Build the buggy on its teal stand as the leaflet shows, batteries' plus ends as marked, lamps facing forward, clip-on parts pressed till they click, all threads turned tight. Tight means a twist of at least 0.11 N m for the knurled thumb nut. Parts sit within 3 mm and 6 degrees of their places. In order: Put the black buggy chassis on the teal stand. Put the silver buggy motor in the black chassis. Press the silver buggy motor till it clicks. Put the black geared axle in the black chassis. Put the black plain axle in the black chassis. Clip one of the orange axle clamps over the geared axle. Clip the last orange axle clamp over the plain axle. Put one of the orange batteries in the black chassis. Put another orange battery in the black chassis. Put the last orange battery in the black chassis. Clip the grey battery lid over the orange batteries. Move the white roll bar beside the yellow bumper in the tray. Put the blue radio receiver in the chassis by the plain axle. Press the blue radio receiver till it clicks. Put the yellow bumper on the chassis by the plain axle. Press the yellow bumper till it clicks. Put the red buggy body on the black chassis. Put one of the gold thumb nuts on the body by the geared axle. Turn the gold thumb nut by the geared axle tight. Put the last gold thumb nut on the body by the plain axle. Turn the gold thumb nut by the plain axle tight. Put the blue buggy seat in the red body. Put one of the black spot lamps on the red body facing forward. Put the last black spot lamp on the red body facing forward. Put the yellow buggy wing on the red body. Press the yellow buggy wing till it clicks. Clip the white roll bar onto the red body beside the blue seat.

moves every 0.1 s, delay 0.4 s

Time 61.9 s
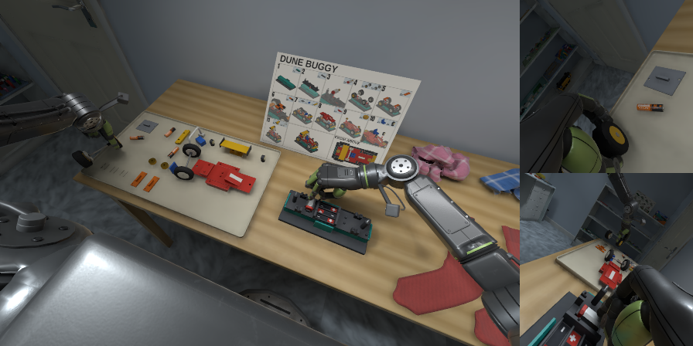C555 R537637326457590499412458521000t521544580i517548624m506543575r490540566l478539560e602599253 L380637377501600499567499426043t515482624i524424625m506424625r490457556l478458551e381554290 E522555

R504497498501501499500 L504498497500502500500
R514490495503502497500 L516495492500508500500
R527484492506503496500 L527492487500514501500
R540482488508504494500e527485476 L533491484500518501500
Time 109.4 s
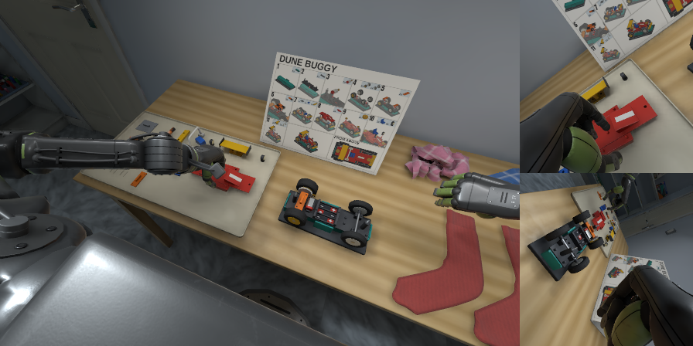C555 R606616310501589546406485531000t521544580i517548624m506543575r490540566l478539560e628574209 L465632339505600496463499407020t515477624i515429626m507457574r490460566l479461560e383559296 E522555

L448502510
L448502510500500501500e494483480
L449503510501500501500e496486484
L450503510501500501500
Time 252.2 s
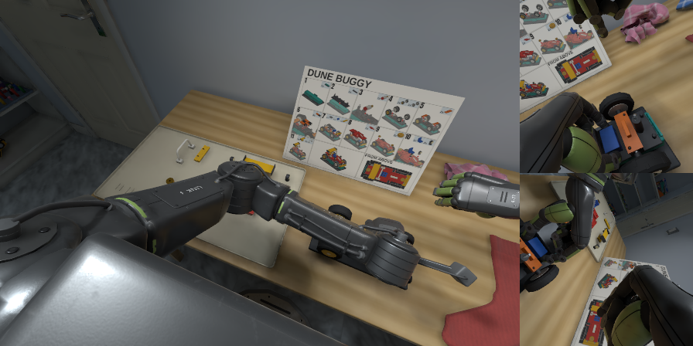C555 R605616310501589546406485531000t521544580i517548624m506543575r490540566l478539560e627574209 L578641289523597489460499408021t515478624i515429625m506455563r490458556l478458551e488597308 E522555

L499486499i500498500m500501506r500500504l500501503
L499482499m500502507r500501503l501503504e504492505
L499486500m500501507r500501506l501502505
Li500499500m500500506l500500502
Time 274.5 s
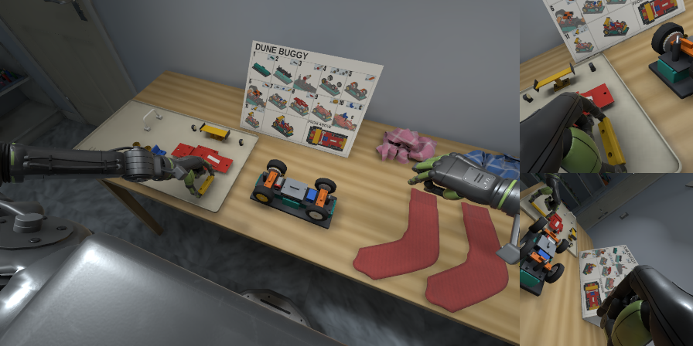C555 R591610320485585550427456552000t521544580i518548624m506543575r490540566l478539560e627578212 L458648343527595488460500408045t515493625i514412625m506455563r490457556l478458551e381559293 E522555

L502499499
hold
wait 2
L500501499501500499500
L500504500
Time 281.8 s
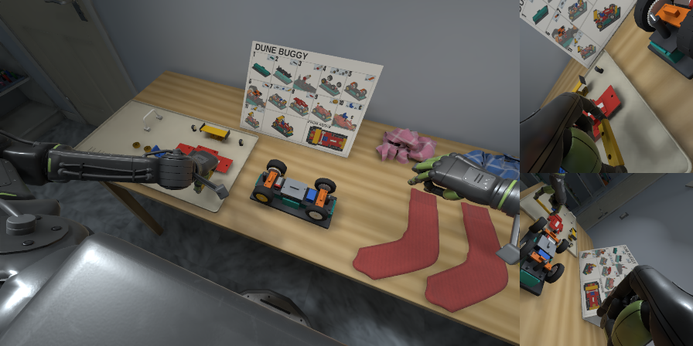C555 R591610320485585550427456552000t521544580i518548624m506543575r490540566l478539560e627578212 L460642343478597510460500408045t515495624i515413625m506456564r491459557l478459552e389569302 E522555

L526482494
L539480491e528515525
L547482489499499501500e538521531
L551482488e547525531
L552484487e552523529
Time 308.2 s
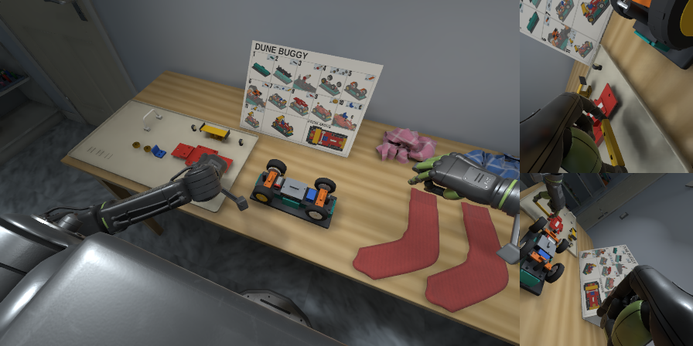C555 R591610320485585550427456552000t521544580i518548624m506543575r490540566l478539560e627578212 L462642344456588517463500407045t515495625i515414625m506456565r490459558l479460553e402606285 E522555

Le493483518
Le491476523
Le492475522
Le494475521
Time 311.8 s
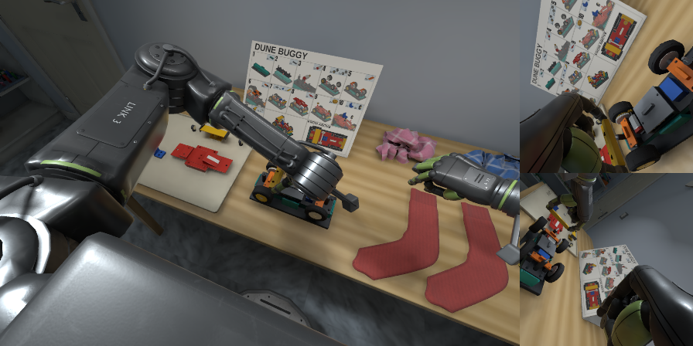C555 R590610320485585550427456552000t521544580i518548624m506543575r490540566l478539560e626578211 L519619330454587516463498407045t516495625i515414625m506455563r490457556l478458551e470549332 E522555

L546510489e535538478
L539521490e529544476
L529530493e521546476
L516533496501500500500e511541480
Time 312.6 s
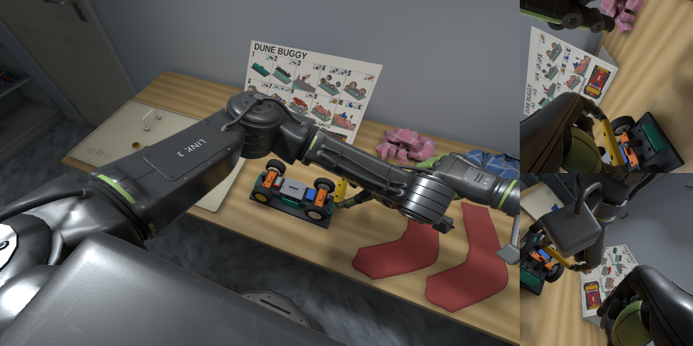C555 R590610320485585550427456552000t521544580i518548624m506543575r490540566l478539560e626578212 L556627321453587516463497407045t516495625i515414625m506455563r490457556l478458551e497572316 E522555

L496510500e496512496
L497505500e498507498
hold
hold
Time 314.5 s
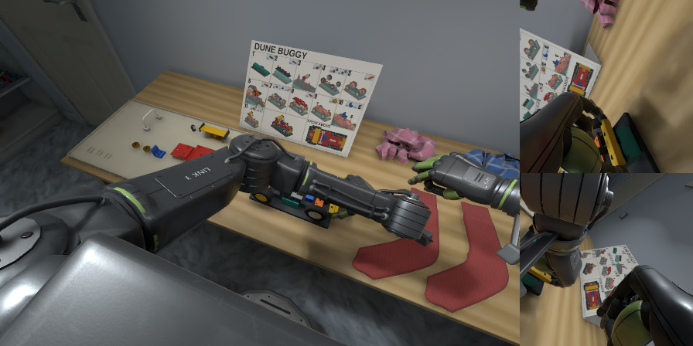C555 R590610320485585550427456552000t521544580i518548624m506543575r490540566l478539560e626578212 L554639321452586517462497408045t516495625i515414625m506455563r490457556l478458551e495583313 E522555

L499500499
L500501499501499500500
L499501499
L499500500
hold
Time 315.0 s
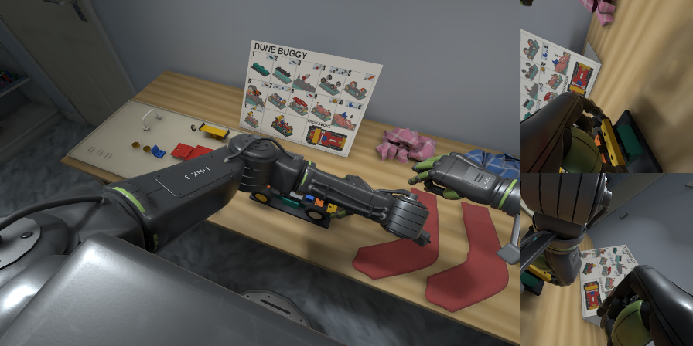C555 R590610320485585550427456552000t521544580i518548624m506543575r490540566l478539560e626578212 L554639322451585517461496408045t516495625i515414625m506455563r490457556l478458551e494583313 E522555

hold
hold
L498499500
L498501500
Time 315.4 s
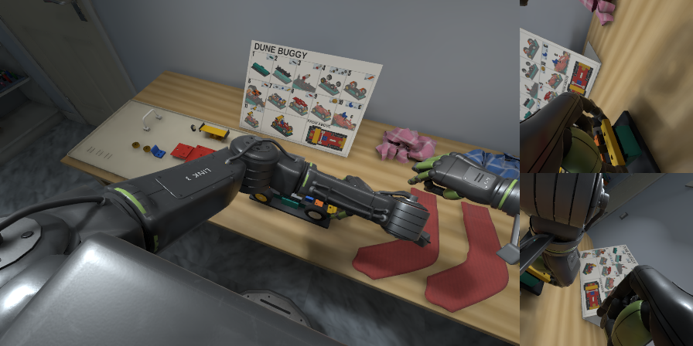C555 R590610320485585550427456552000t521544580i518548624m506543575r490540566l478539560e626578212 L554640322451585518462497407045t516495625i515414625m506455563r490457556l478458551e495583312 E522555

hold
L498501499
hold
L498500500
hold
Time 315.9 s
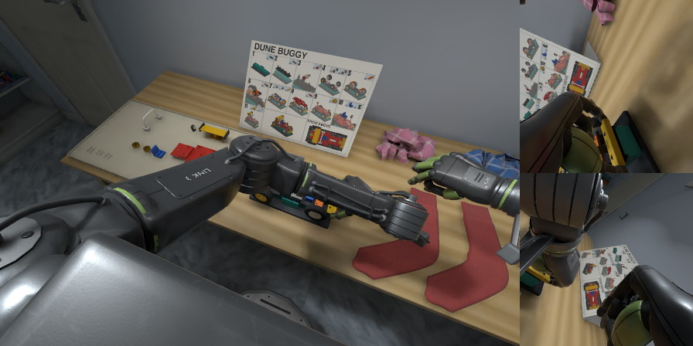C555 R590610320485585550427456552000t521544580i518548624m506543575r490540566l478539560e626578212 L554640322451585518462497407045t516495625i515414625m506455563r490457556l478458551e495584312 E522555

hold
L499500500
Le501505496
hold
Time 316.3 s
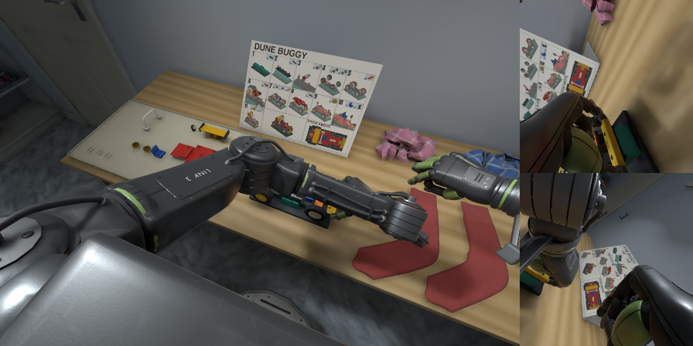C555 R590610320485585550427456552000t521544580i518548624m506543575r490540566l478539560e626578212 L554640322451585518462497408045t516495625i515414625m506455563r490457556l478458551e495584312 E522555

L498500500
hold
hold
Lt501483499i501516499
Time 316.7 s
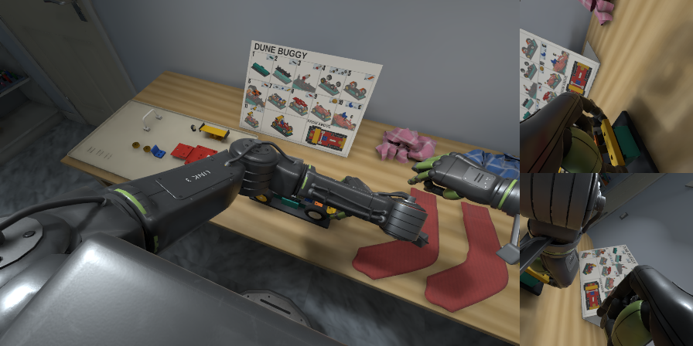C555 R590610320485585550427456552000t521544580i518548624m506543575r490540566l478539560e626578212 L554641322451585518462497407046t516495625i515414625m506455563r490457556l478458551e494585312 E522555

Lt500494500i500506500
Lt500501500i500499500
Lt500503500i500497500
Lt500505500i500495500
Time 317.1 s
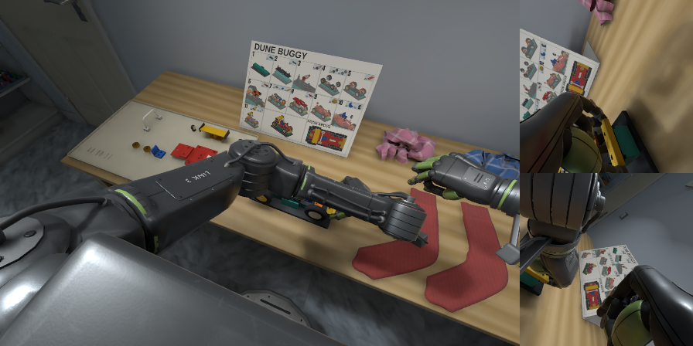C555 R590610320485585550427456552000t521544580i518548624m506543575r490540566l478539560e626578212 L554641322451585518462497407046t516496625i515414625m506455563r490457556l478458551e494585312 E522555

hold
L499498499t500502500i500495500m500500502r500501502l500501501
Lt500499500m500501506
Lm500502507r500501505l500501504
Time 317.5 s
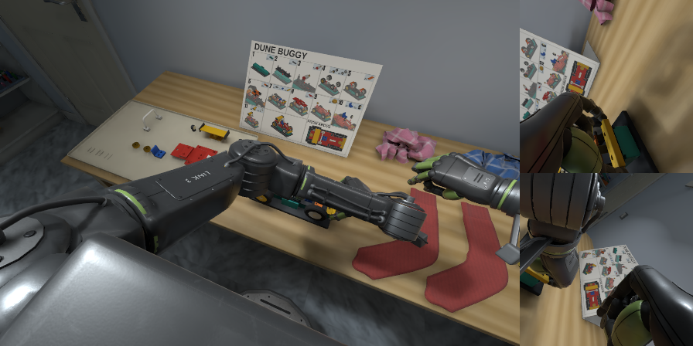C555 R590610320485585550427456552000t521544580i518548624m506543575r490540566l478539560e626578212 L554641322451585518462497407052t516500625i515410625m506455563r490457556l478458551e494585312 E522555

Li500499500m500501507r500501504l501503505
Lm500500505r500501507l501502506
Lt500501500m500499504l500500503
L499498499r500501504l500499503
L499494499r500500502l501500502
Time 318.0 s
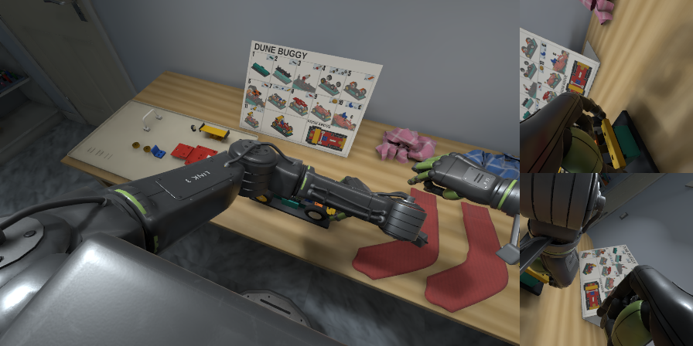C555 R590610320485585550427456552000t521544580i518548624m506543575r490540566l478539560e626578212 L554641322451585518462497407053t515500625i515406625m506457569r490459559l478459553e494585312 E522555

L499489499l501500502
L498485500
L498484500
L499483500
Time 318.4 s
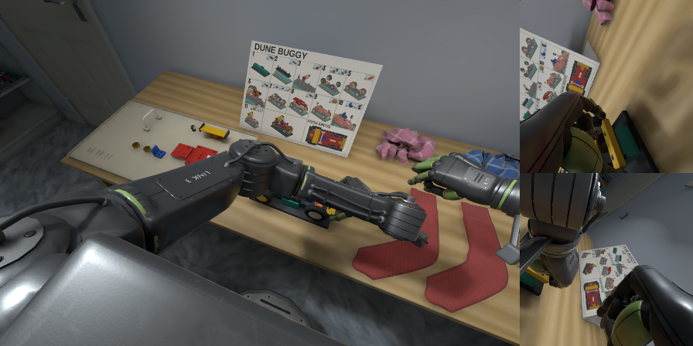C555 R590610320485585550427456552000t521544580i518548624m506543575r490540566l478539560e626578212 L554640322451585518462497407055t515501625i515406625m506456574r490460565l478461559e494585312 E522555

L499484500
L499490499
L499496499
hold
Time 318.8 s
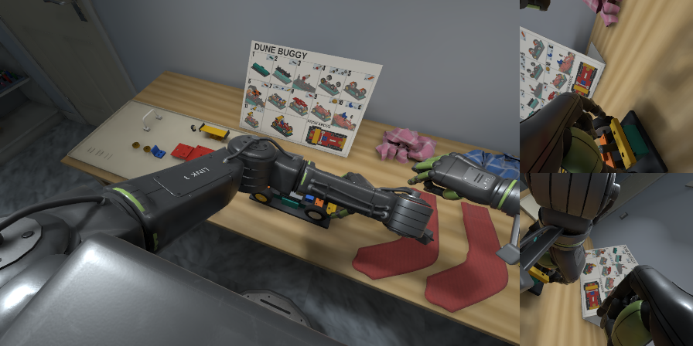C555 R590610320485585550427456552000t521544580i518548624m506543575r490540566l478539560e626578212 L554634322451585518462497407055t515501625i515406625m506456574r490460566l479461560e494583313 E522555

hold
Li500499500m500500501
Lt500503500i502496500m499499512
Lt500507500i505492500m498486535
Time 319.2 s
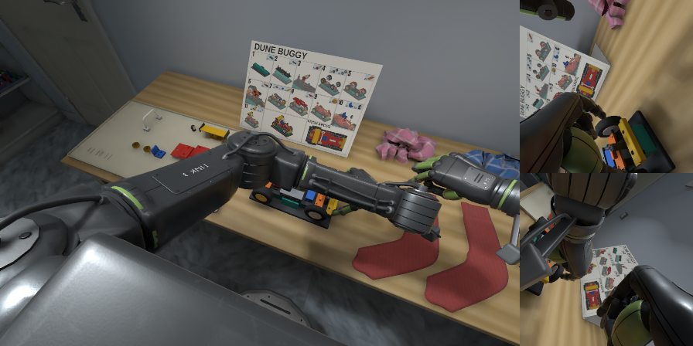C555 R590610320485585550427456552000t521544580i518548624m506543575r490540566l478539560e626578212 L554632322451585518462497407055t515501625i515406625m506456574r490460566l479461560e494582314 E522555

Lt500509499i507490499m499464547
Lt500508499i507493499m501443538
Lm502451518
Lm501469503
hold
Lm500496499
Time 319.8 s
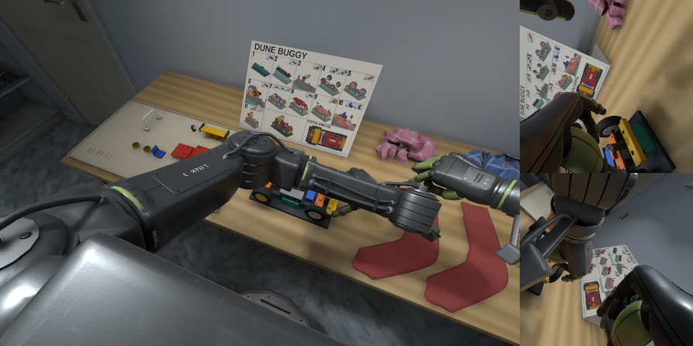C555 R590610320485585550427456552000t521544580i518548624m506543575r490540566l478539560e626578212 L554632322451585518462497407085t515510624i522395625m505425623r490460566l479461560e494582314 E522555

L494493502500500499500
L487484505500500497500
L475481511499500496500e475491521
L463486517498500494500e462483529
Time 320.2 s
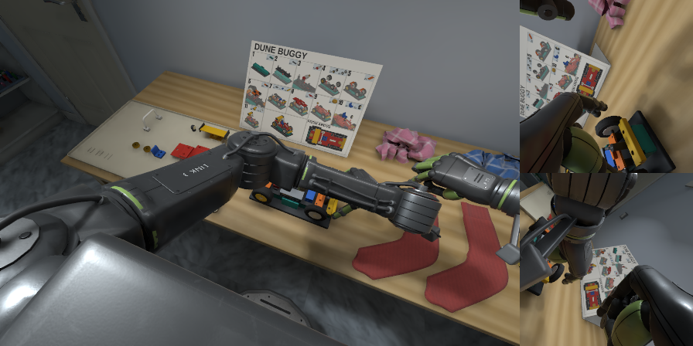C555 R590610320485585550427456552000t521544580i518548624m506543575r490540566l478539560e626578212 L554632322451585518462497407096t515511623i524395624m506394626r490460566l479461560e494582314 E522555

L454491521498500494500e452477532
L451495522497499494500e447482527
L452498522497499494500e443492519
L452500522497500494500e441497512
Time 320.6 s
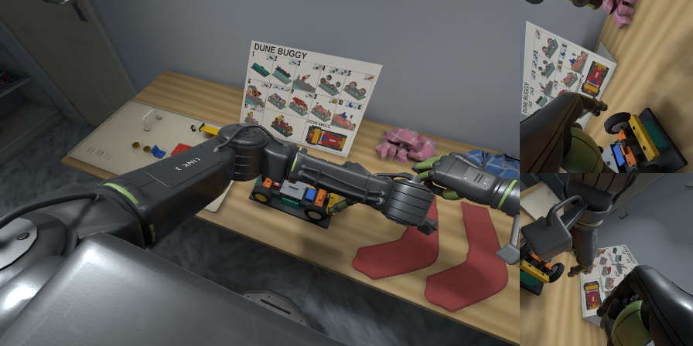C555 R590610320485585550427456552000t521544580i518548624m506543575r490540566l478539560e626578212 L544626326456588517462498408096t515512623i524395624m506394625r490460566l479461560e483578323 E522555

L452501522498500494500e438497507
L451502522498499493500e437495502
L451503522498499493500e436493497
L452504522497500494500e437498490
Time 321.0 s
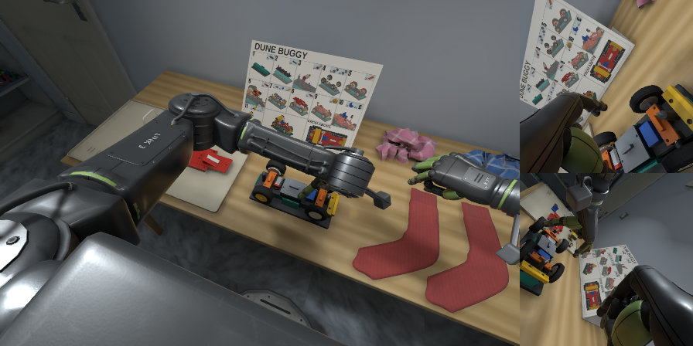C555 R590610320485585550427456552000t521544580i518548624m506543575r490540566l478539560e626578211 L527625335463592513462498407096t515512623i524395624m506394625r490460566l479461560e459573331 E522555

L452504522497500494500
L451505522498500494500
R492502500499499501500 L452505522498500494500
R480509501497497504500 L452506521498499493500
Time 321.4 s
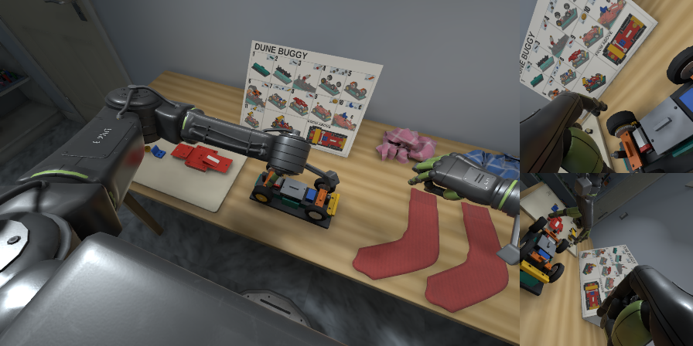C555 R590610320485585550427456552000t521544580i518548624m506543575r490540566l478539560e627578211 L507627344473596510463499407096t515512623i524395624m506394625r490460566l479461560e432571330 E522555

R468518503494494507500 L452506522498499493500
R460525505492492509500 L452507522498500494500
R456529506491492510500 L452507522498500494500e465484473
R456530505491492510500 L452507522498500493500
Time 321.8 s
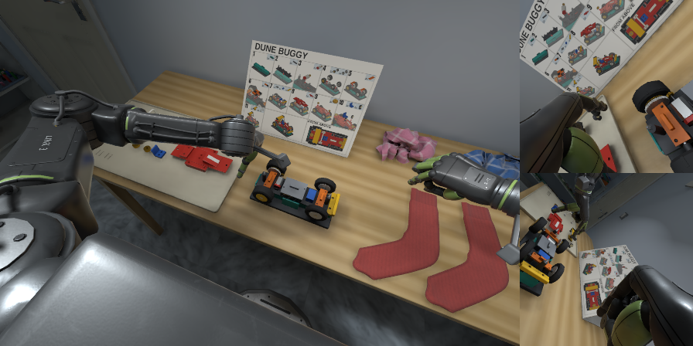C555 R588611320483585549427456552000t521544580i518548624m506543575r490540566l478539560e626579213 L488629354481598506462499407096t515512623i524395624m506394625r490460566l479461560e408568320 E522555

R457530504492492510500 L455506521498499493500
R459530503492492509500 L458507519498499494500
R467528503493494507500 L466508515499500495500
R478524502495495505500e485514517 L476511510500500496500
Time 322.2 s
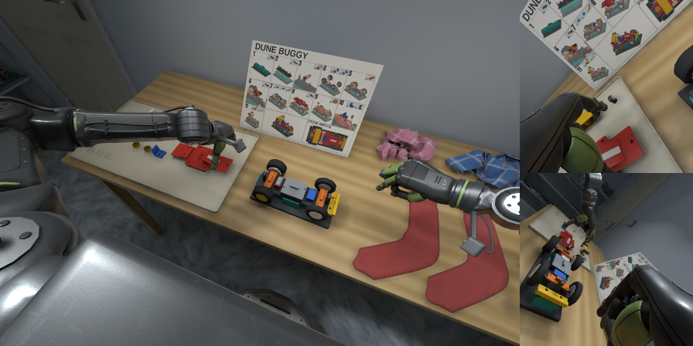C555 R569624323464587534428451549000t521544580i518548624m506543575r490540566l478539560e621590224 L465633365492600502463499407096t515512623i524395624m506394625r490460566l479461560e393562308 E522555

R489517500497497503500 L487510505500500498500
R497507500
R500501499i500499500 L500499499
hold
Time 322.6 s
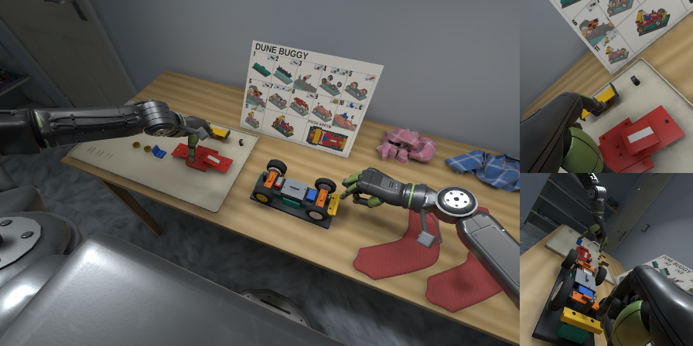C555 R554636324452585521429448547000t521544580i518548624m506543575r490540566l478539560e613599233 L451638372500600500463500407096t515512623i524395624m506394625r490460566l479461560e388560302 E522555

Ri499500500
Ri499501500
L501499499
R502498499 L503499498
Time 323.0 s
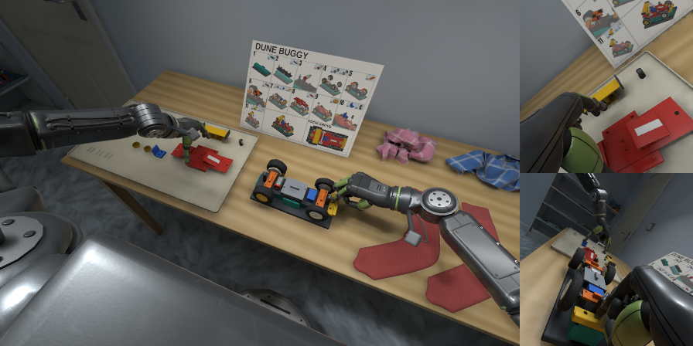C555 R553638324451585519429448547000t521544580i518547624m506543575r490540566l478539560e611600234 L449639373501600500463500407096t515512623i524395624m506394625r490460566l479461560e388560302 E522555

hold
hold
hold
hold
hold
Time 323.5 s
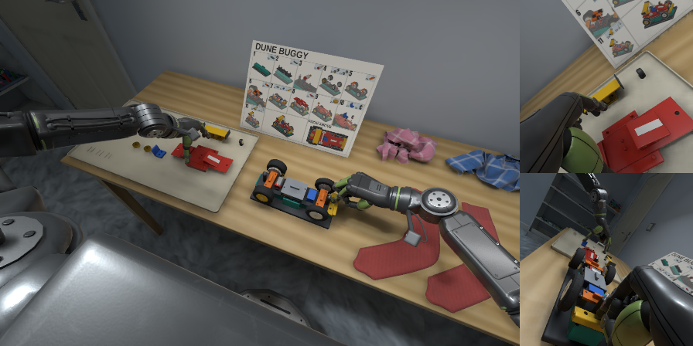C555 R553638324451585520429448547000t521544580i518546624m506543575r490540566l478539560e612600234 L450639372500600500463500407096t515512623i524395624m506394625r490460566l479461560e388560302 E522555

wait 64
R502500498500500501500
R503502498501500502500
R502504498
R500506498 L501500499
R501507498 L501507499
R501507498i500502501 L502515499499500500500
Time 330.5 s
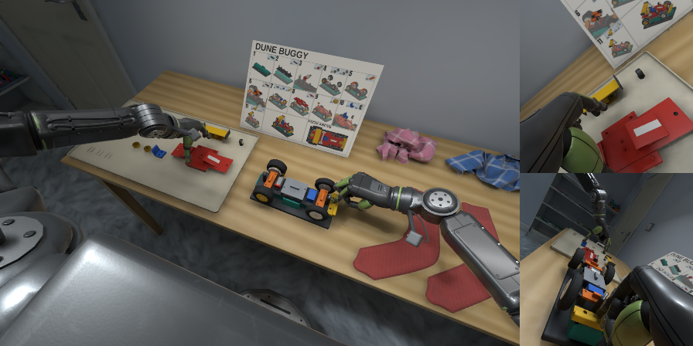C555 R554638324450584520429447547000t521544580i518546624m506543575r490540566l478539560e611600233 L450639372500600500463500407096t515512623i524395624m506394625r490460566l479461560e388560302 E522555

R501509498i500503501 L503519500
R501511498 L502519501
R501513498i500501500 L501515500
R500515498 L500510500
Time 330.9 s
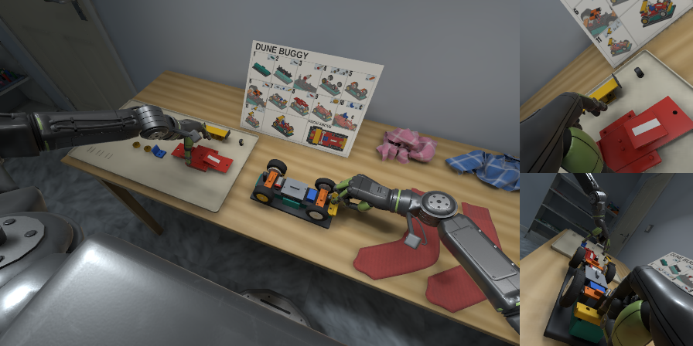C555 R554640324449584521430446546000t521544580i517548624m506543575r490540566l478539560e610602233 L451642373501600499463500407096t515512623i524395624m506394625r490460566l479461560e389561304 E522555

R500517498i499499500 L501508500
R500519498i499500500 L501508500
R500520498i499499500
Ri500496499
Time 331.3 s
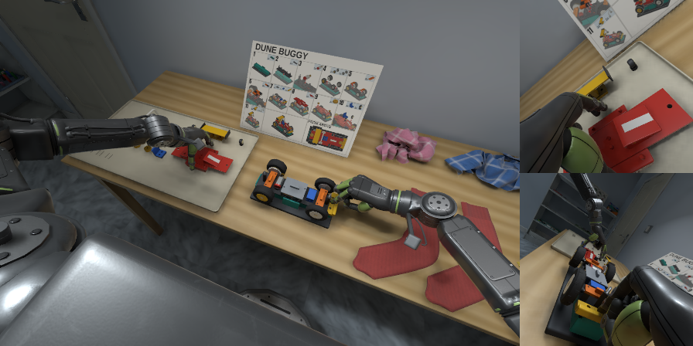C555 R554641324448583521430445546000t521544580i517550625m506543575r490540566l478539560e610602234 L451650373501600499463499407096t515512623i524395624m506394625r490460566l479461560e391564306 E522555

hold
Ri501494498 Lt500490502i500505501m500505500
Ri501493498
Lt500491501i500506501m500505500
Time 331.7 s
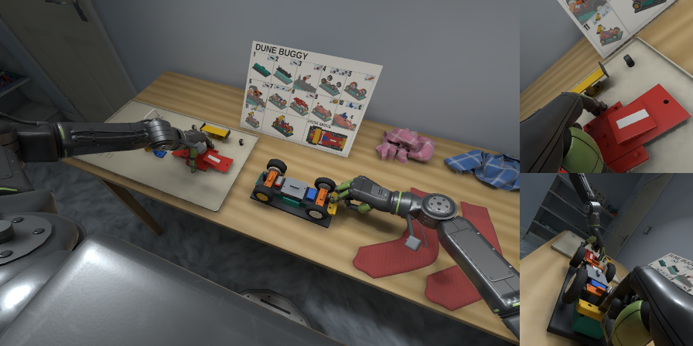C555 R555641324448582522431444545000t521544580i516554626m506543575r490540566l478539560e609603234 L451651373501600499463500407096t515512623i524395624m506394625r490460566l479461560e392566307 E522555

Ri501494498 L501501502t499500500m500505500
Ri501491497 Lt500501500i499500500m500505500
Ri501490497 Lt500498500i499500500m500501500
Lt500491501i500502500
L501500501t500486502i500505501m500502501r500500497l500500498
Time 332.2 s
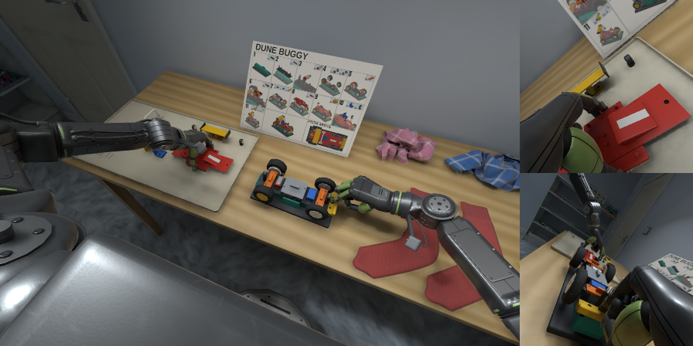C555 R555641324448582522431444545000t521544580i516553626m506543575r490540566l478539560e610603234 L451651373501600499463500407090t515504624i524399625m506399625r490460566l479461560e392566307 E522555

Ri502490496 Lt500486502i500507502m500506501
Ri502489496 Lr500500497l501500497
R499517499i502488495 L501499502i499508501m500508500r500500497
R499513499i501489496 L501496502r500500497l501499498
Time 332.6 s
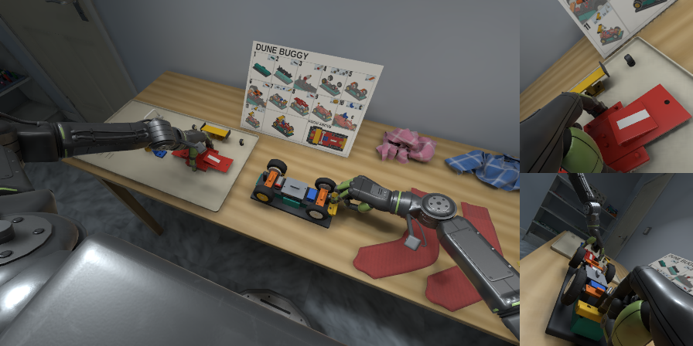C555 R555641324448582522431444545000t521544580i517551625m506543575r490540566l478539560e610603234 L451651374501600499463500407089t515504624i524399625m506399625r490460566l479461559e392566307 E522555

R499508500i502489496 L501491501r500500497l500500498
R499504500 L501486500
R499499500498500498500i502488495 L501481500m500506500r500500497l500500498
R499493499498500498500i502489495 L501476500
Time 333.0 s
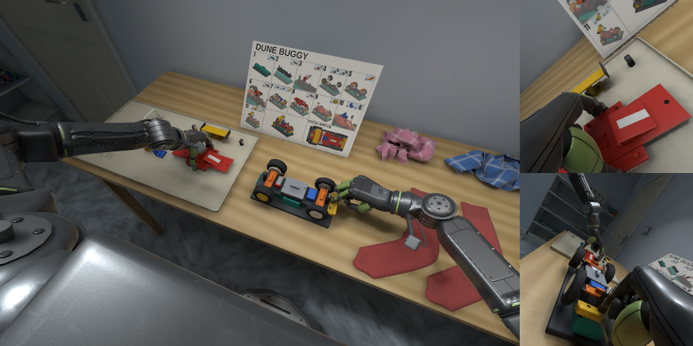C555 R554641324448582522431444546000t521544580i517551626m506543575r490540566l478539560e610603234 L451651373501600499463500407088t515503625i523400625m506400625r490460562l479460556e392565307 E522555

R500492499i502490495 L501479498
R501493499i501492496 L501488498t501487501r500499498l500499498
Ri500496498e503495501
R500499499i499503502
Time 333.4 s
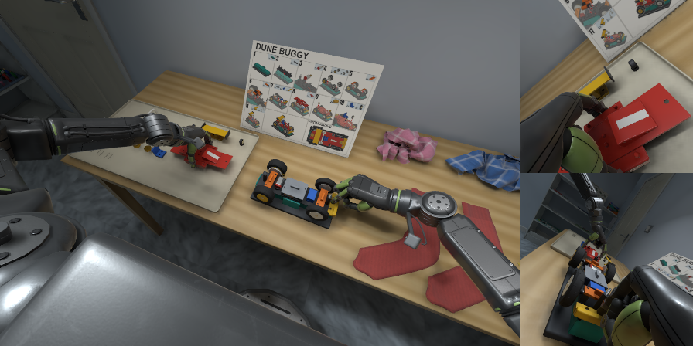C555 R553640324450584520429447547000t521544580i518545624m506543575r490540566l478539560e611601233 L451645373500600499463499407088t515503625i523401625m506401625r490460559l479460554e390562304 E522555

Ri498508504 Lr499499499l500499499
Ri499506503
Ri499504502
Ri499503501 Lr500498499
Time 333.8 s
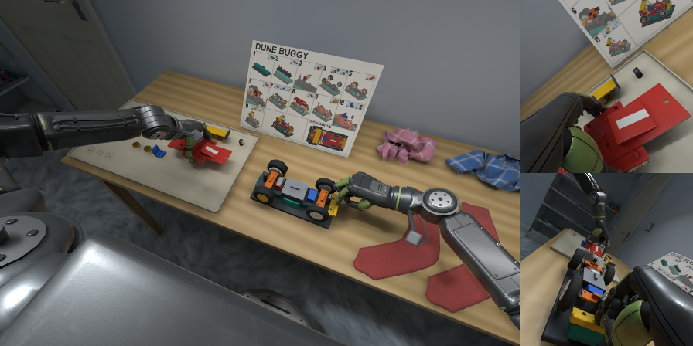C555 R553638324450585519429448547000t521544580i519538620m506543575r490540566l478539560e612600234 L451641373501600499463500407088t515503624i523401625m506401625r491459557l478459552e389561303 E522555

R501500497501500500500i499503501
R502501496
R502503497
R501506498
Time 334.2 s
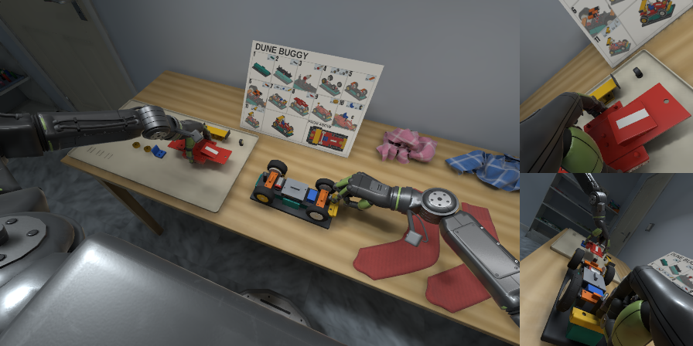C555 R553638324450585519429448547000t521544580i518546624m506543575r490540566l478539560e612600234 L451641373501600499463499407088t515503624i523401625m506401625r490458556l478458551e389561303 E522555

R500507499
R501507499
R501508498
R501511498
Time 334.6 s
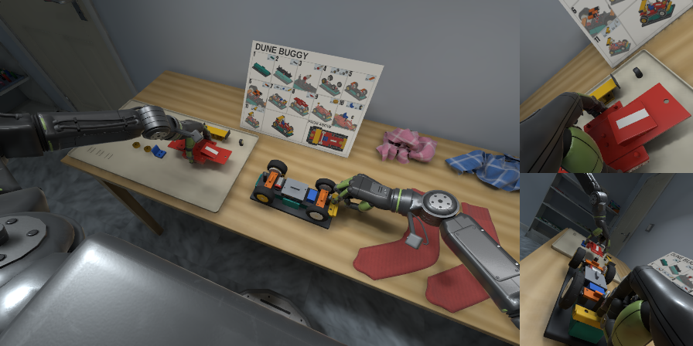C555 R554640323450584520429447547000t521544580i517547624m506543575r490540566l478539560e611601233 L451641373501600499463499407088t515503624i523401625m506401625r490457555l478458551e389561303 E522555

R501514498
R501517498
R500519498
R500522498
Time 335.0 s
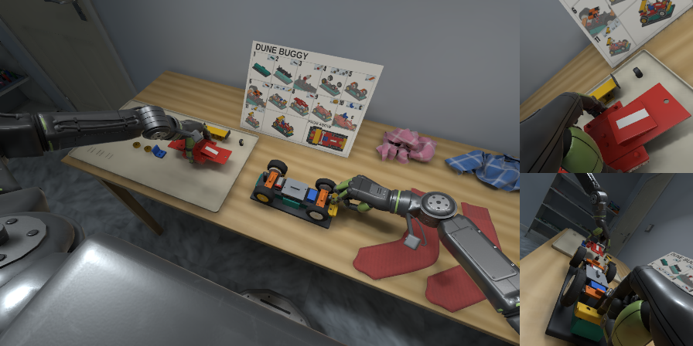C555 R554641324449584521430446546000t521544580i517549625m506543575r490540566l478539560e611602234 L451641373501600499463500407088t515503624i523401625m506401625r490457555l478458551e389562304 E522555

R500522500
R499522501i501496499
R498521501
R497521500i501495498
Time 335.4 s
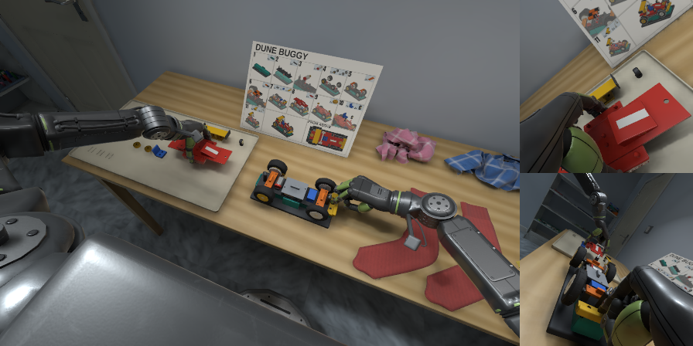C555 R555641324449583522430445546000t521544580i517551626m506543575r490540566l478539560e610602234 L451641374501600500463500407088t515503624i523401625m506401625r490457555l478458551e389562305 E522555

R497522498i501494498 Lt499487501
R497522497
R498522496i500494498
R499522496
R499521497
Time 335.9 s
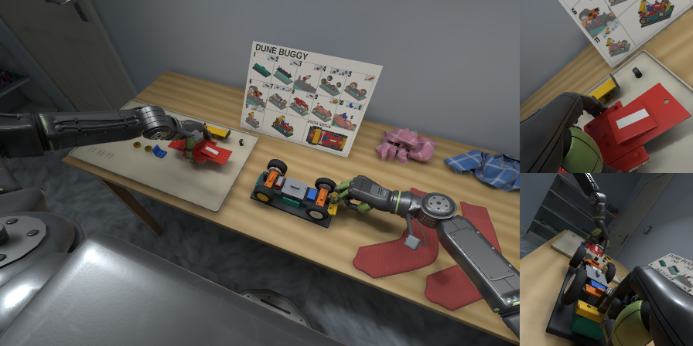C555 R554641324449583522430445545000t521544580i517551626m506543575r490540566l478539560e610603234 L451641374501600499463500407088t515503624i523401625m506401625r490457555l478458551e389562305 E522555

R500521499i501491497
R500521501i502490497
R499521502i502489496
R498521502
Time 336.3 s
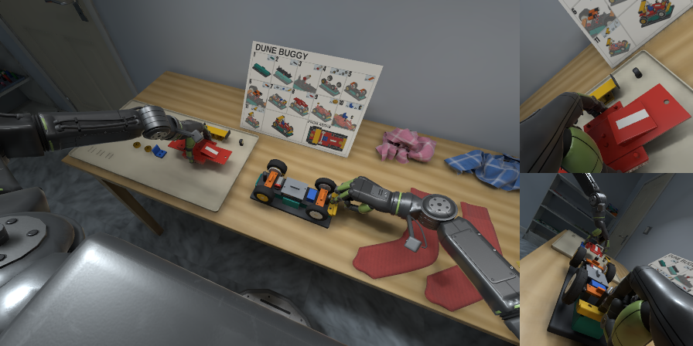C555 R555641324448583522430444545000t521544580i516554626m506543575r490540566l478539560e610603233 L451641373501600499463500407088t515503624i523401625m506400625r490457555l478458551e389562305 E522555

R498521501i501488496
R498522500i502486495
R499521499 Lt501487502i500506502
R499516498
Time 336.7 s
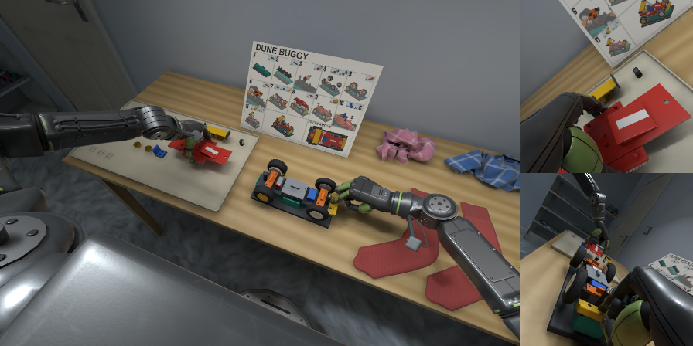C555 R555641325448583522430444545000t521544580i517552626m506543575r490540566l478539560e610603234 L451641374501600500463500407088t515503624i523401625m506400625r490457555l478458551e389562305 E522555

R500511498i502489496
R499506498
R500501498
R500496499i501490496
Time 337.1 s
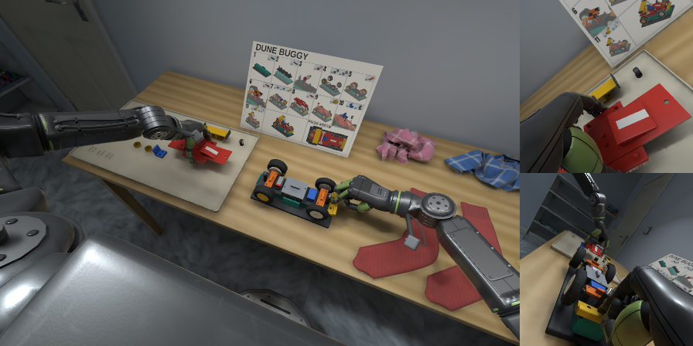C555 R554641325448583522430445545000t521544580i517549625m506543575r490540566l478539560e610603234 L451641374501600499463500407088t515503624i523400625m506400625r490457555l478458551e389562305 E522555

R499492500499500499500
R500492500
Ri501493497
Ri500499500
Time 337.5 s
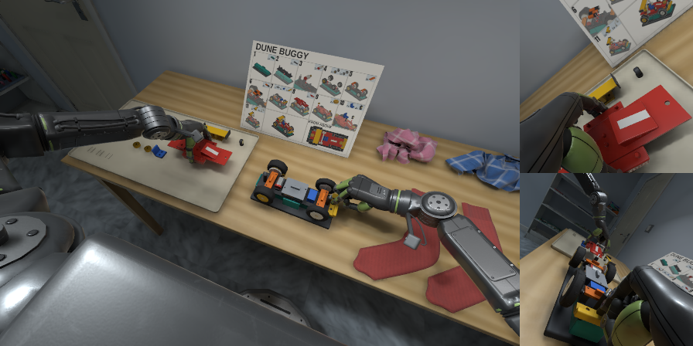C555 R554640323450584520429447546000t521544580i518546624m506543575r490540566l478539560e611602233 L451641373501600499463499407088t515503625i524400626m506400625r490457555l478458551e389561303 E522555

Ri500502501
R501498499500500499500 L502498498
R507492499501501496500i500502501e509490500 L511491493
R516486500502503492500i499502501 L523483488500501500500e503496505
